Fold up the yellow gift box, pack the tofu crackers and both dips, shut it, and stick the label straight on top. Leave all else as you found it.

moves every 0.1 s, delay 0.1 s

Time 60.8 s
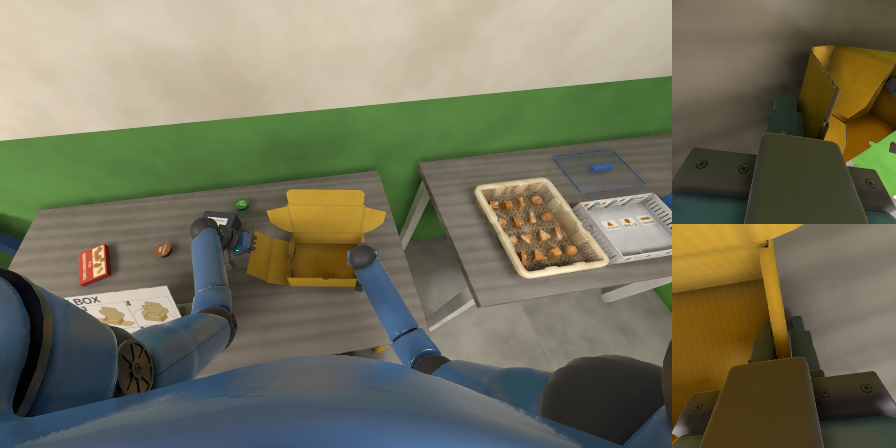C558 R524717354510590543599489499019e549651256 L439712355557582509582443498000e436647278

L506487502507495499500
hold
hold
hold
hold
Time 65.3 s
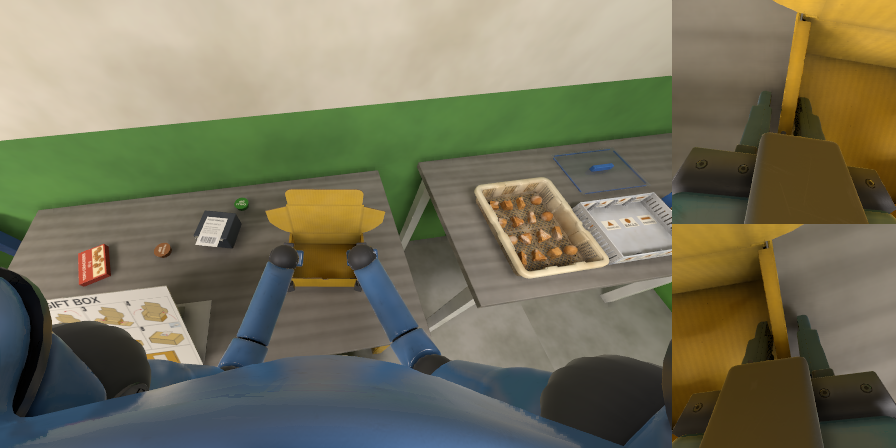C558 R523717353511589544599488499037e549651256 L460716354491589544599511499035e446652251

R495477498497500500500 L505477498496499501500
R495465495492501500500 L504465495492499500500
R496458495488502500500 L504458494488499500500
R500457495487500500526 L505455495488498500500
R519461496489491502500 L512449497497499500500
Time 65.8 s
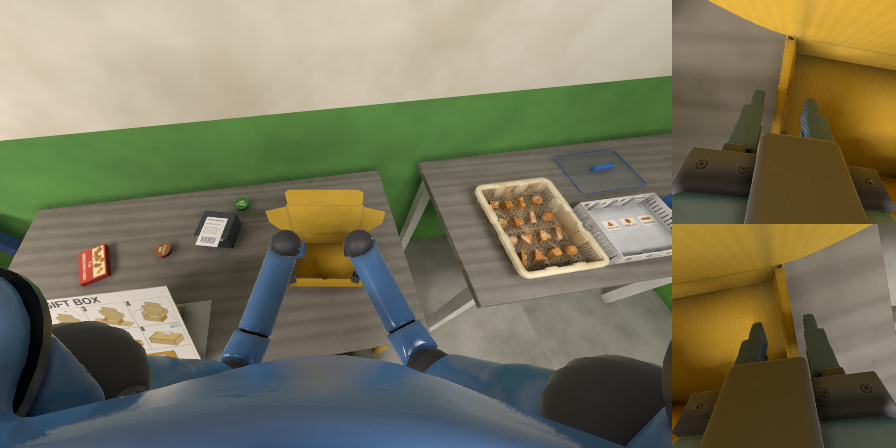C558 R521702353512593534599488499042e547650260 L462702352489593534599512499042e447652256

R540468495491481504500 L519443497506500500500
R553475493492476505500 L525439496511500499500
R554482493493477505500 L528439495513500499500
R534491496495485503500 L528440496513500499500
R511497499 L528441497513500499500
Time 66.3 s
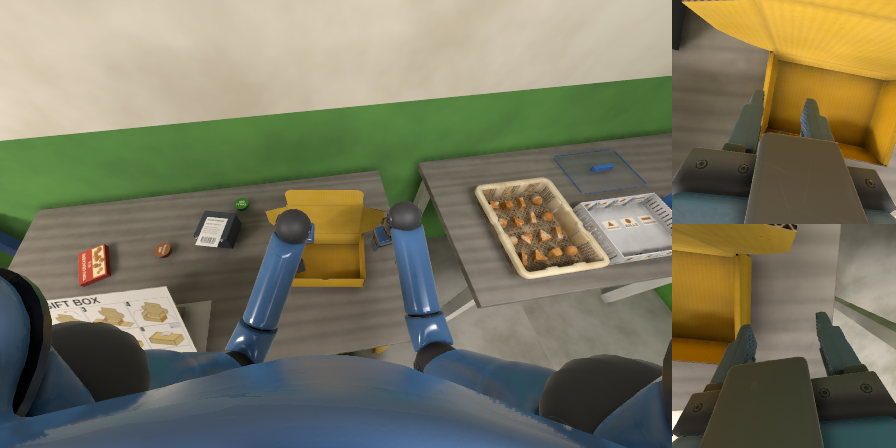C558 R541686350497598520595497532068e552650262 L472671350489590543599512501042e449651258

L527441497513500499500
L525445497512500499500
L516466497507500499500
L507489498
hold
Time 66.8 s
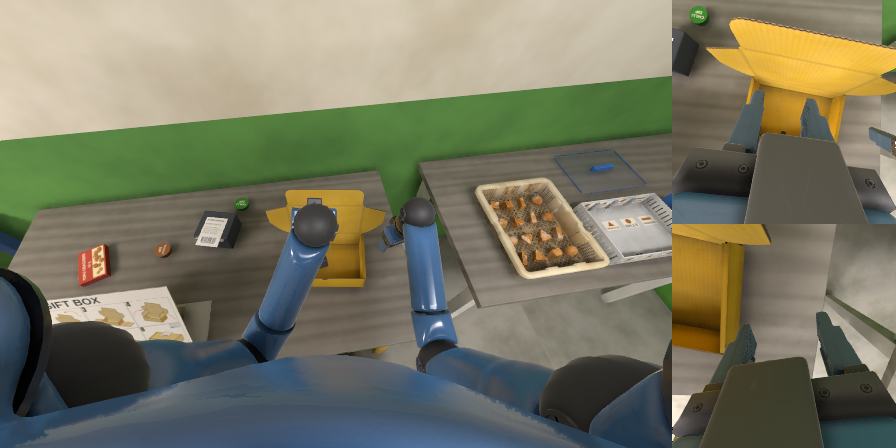C558 R544685349495598517593498537068e553650262 L485643348490579561599510504042e456650264

hold
hold
hold
R500500499 L499500500
R501499498 L499499499
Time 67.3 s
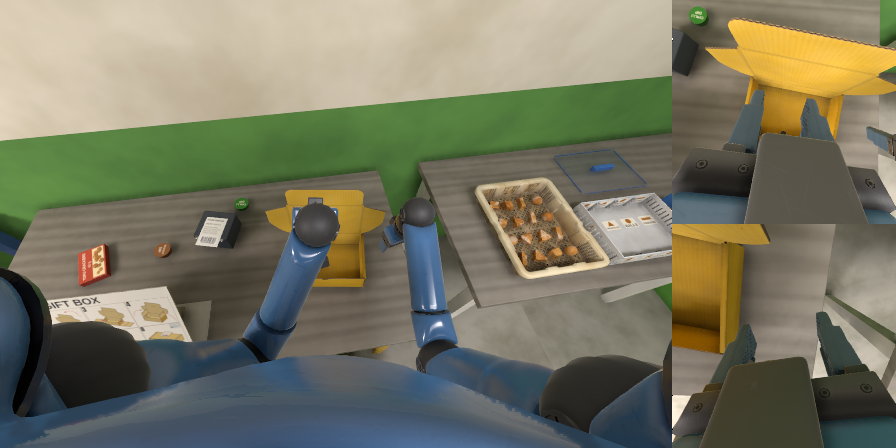C558 R544685349495598517593498536068e553650262 L486643348490579561599510504042e457650265

hold
hold
hold
hold
B499506508
B498516523
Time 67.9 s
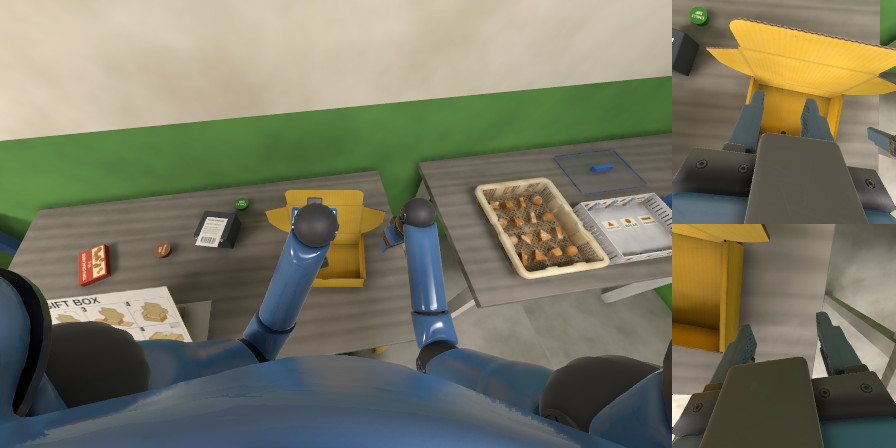C558 R544685349495598517593498536068e553650262 L485642348490579561599510504042e456650264

B496528540
B494538553
B493545562
B493547565
B493546564
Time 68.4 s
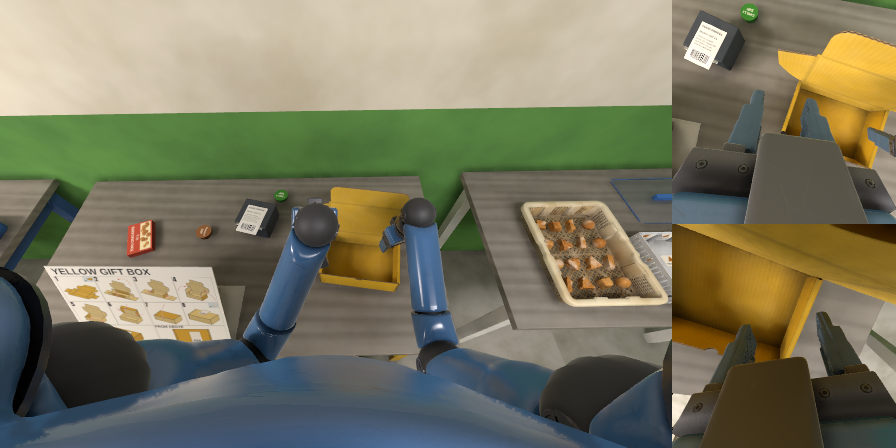C558 R544685349495598517593498536068e552650262 L485643348490579561599510504042e456650264

B493540557
B494531546
L504499498 B496520531
B499509515
B504505510
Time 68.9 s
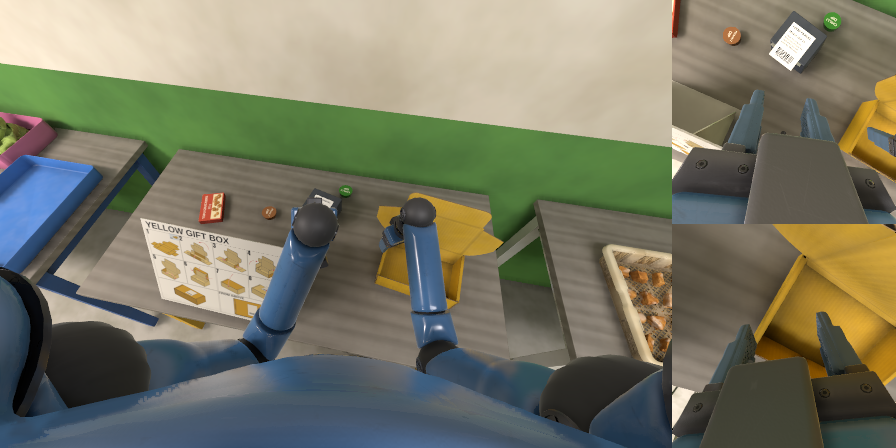C558 R545685349496598517593497536068e554650262 L486643348491579561600509503042e458650265

B510511520
B517522537
B523532551
B527539561
B529542566
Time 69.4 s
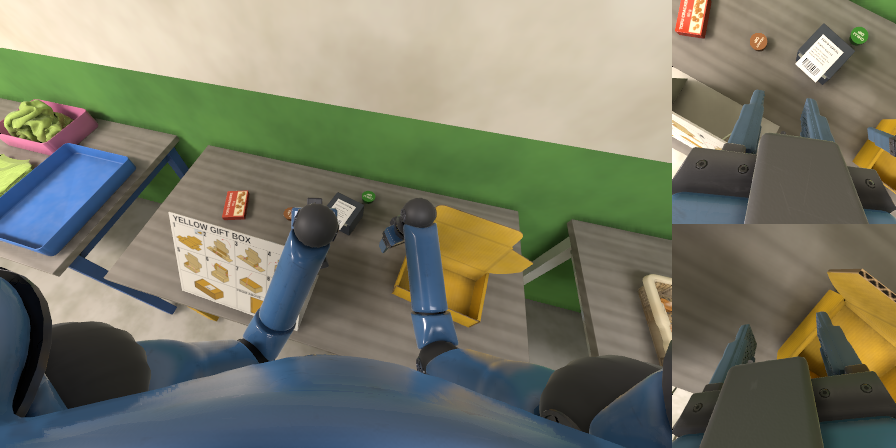C558 R543685349494598518593499536068e549650263 L484642348489578561599511504042e453650266

B528541564
B524536558
B519528548
B514519534
B507509518
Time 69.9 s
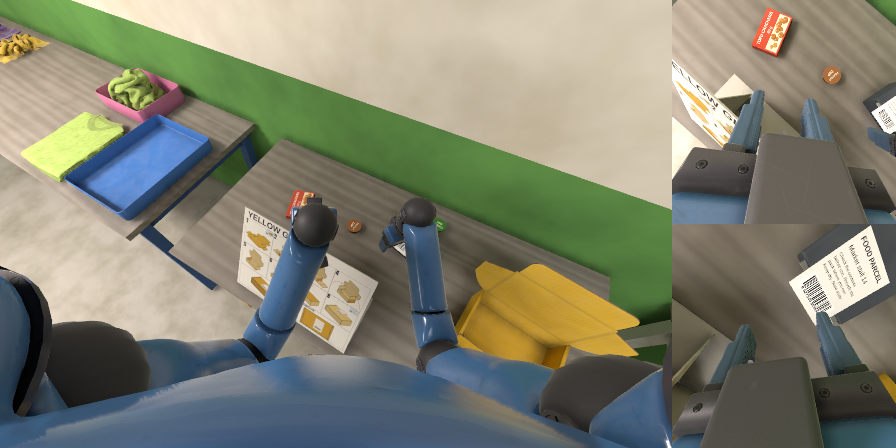C558 R545685348496598517593498536068e554650261 L486643347491579561600509503042e457650263

hold
hold
hold
hold
hold
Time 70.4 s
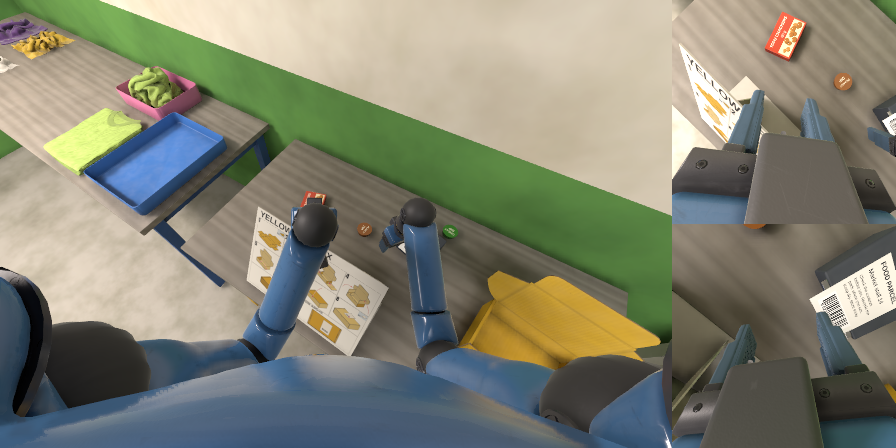C558 R544685349495598518593498536068e552650263 L485642348490579561599510503042e455650265

R497500501500500500500
hold
hold
hold
R499500502
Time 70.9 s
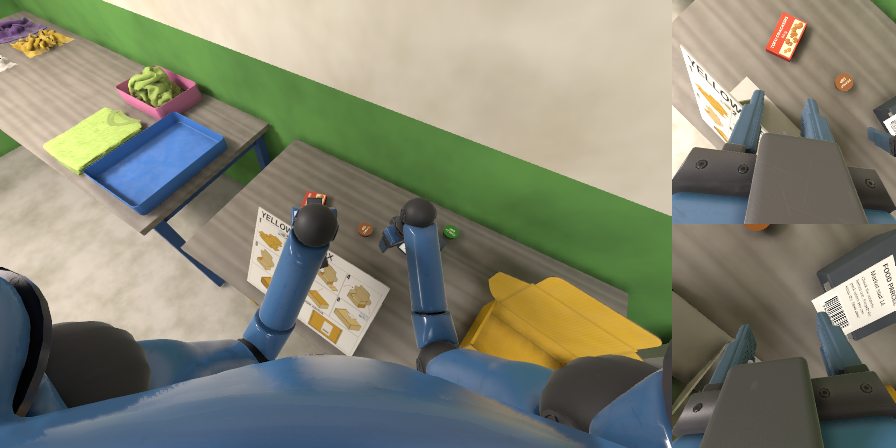C558 R544685349495598518593498536068e553650262 L485643348490579561599510504042e457650264

R491504518496499501500
R483509535493498503500
R482514543495498502500
R484519544498498501500
R483521542501498500500
